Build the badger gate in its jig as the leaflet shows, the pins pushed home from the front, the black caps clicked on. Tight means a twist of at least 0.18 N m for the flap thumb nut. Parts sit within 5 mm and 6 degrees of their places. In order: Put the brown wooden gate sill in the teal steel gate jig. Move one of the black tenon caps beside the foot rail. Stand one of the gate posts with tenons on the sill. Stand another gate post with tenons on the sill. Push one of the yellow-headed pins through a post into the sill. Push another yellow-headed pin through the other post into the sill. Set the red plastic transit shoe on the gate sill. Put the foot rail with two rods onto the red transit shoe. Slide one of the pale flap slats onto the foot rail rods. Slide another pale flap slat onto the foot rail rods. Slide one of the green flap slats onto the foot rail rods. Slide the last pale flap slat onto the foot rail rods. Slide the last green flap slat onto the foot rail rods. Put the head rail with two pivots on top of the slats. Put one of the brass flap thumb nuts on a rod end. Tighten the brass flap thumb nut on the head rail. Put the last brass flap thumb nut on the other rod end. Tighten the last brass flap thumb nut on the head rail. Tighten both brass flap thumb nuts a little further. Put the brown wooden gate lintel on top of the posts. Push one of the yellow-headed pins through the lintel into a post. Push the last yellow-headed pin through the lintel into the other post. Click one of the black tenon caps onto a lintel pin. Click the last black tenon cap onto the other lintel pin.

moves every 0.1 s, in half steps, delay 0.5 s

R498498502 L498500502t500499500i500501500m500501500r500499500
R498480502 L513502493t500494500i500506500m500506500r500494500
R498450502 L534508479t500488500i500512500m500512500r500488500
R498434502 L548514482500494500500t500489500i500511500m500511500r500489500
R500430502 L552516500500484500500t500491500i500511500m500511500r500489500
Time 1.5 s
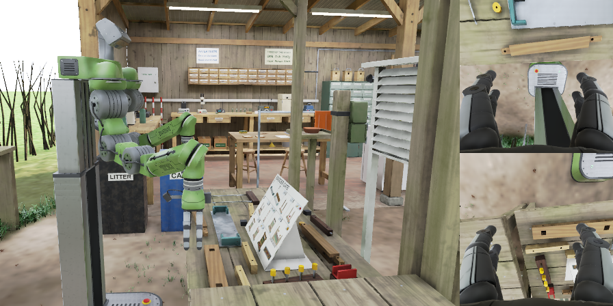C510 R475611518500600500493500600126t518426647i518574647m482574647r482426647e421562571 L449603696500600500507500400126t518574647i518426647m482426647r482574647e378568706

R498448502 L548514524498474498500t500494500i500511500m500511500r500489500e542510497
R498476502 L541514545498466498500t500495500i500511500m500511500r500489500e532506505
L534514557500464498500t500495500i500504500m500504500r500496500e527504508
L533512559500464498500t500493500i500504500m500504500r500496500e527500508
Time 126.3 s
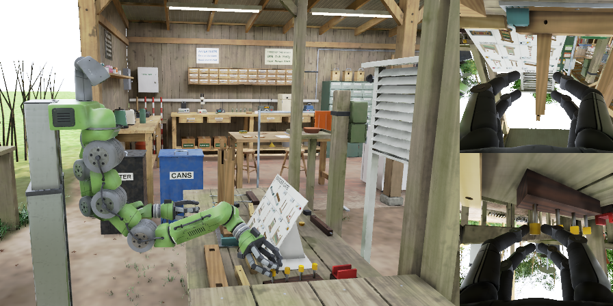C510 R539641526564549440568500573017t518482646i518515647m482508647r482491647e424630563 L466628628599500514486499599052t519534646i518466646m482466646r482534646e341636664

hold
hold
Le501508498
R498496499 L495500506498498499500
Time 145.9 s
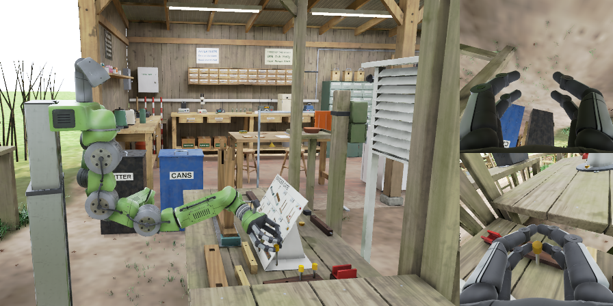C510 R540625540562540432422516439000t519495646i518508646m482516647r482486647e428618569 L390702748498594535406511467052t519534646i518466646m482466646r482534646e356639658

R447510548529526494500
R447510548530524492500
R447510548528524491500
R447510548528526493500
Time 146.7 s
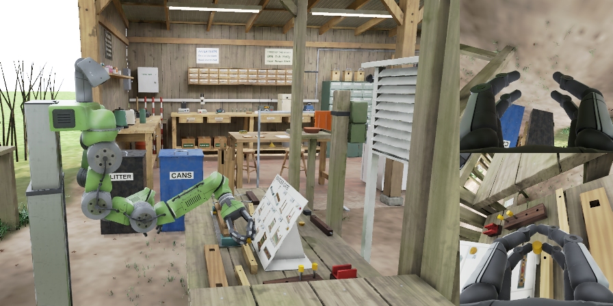C510 R517630562545562436413546483000t519495646i518508646m482516647r482486647e421617575 L390702748498594535406511467052t519534646i518466646m482466646r482534646e356639658

R448510549529526494500
R448510549529526494500
R450510550529526494500
R451510548527526495500e479486497 Le500502500
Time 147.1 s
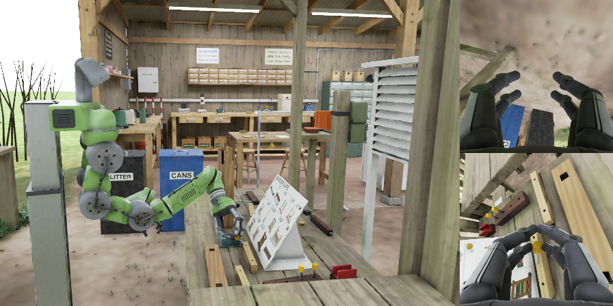C510 R506633573538572443415552509000t519495646i518508646m482516647r482486647e418616576 L390702748498594535406511467052t519534646i518466646m482466646r482534646e356639658

R450510550528526493500e478484494
R450510550529524494500e475486493 Le500500500
R451510548529524496500e479490492
R453512549529526496500e479492492 Le500500500
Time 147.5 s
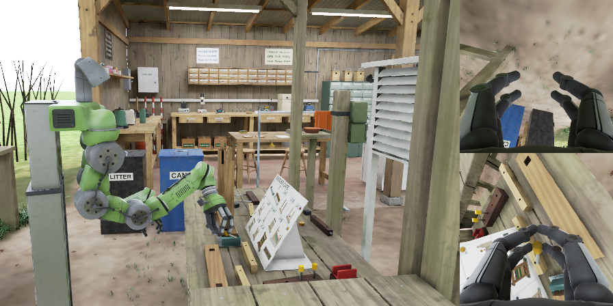C510 R495635585533581452423552536000t519495646i518508646m482516647r482486647e415615577 L390702748498594535406511467052t519534646i518466646m482466646r482534646e356639658

R456514552529526494500e481500493
R456516552529524496500e481504493
R460520552529524496500e483508494
R465524552529526496500
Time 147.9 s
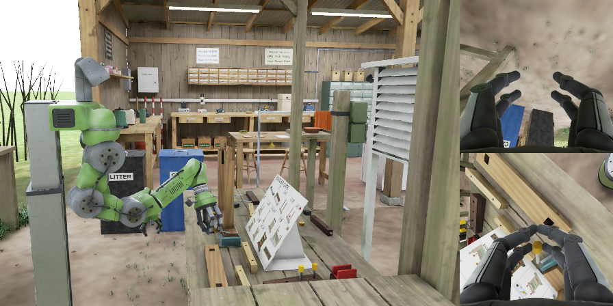C510 R484638596530588464434546560000t519495646i518508646m482516647r482486647e410613576 L390702748498594535406511467052t519534646i518466646m482466646r482534646e356639658

R468530554529526496500t500502499
R476532555529526496500
R483538554528526498500
R490542555528526498500
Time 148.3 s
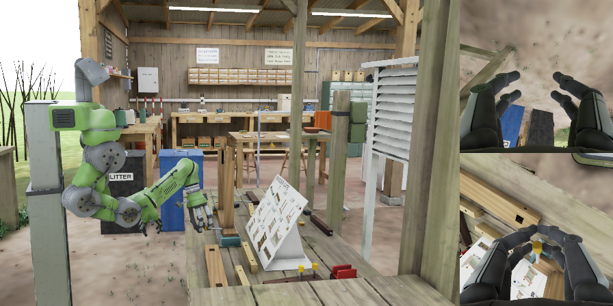C510 R474641609528593478450534579000t519495646i518508646m482516647r482486647e405613574 L390702748498594535406511467052t519534646i518466646m482466646r482534646e356640658

R494540550526524497500
R497534540523520498500
R498522528516512499500
R499508511507506499500
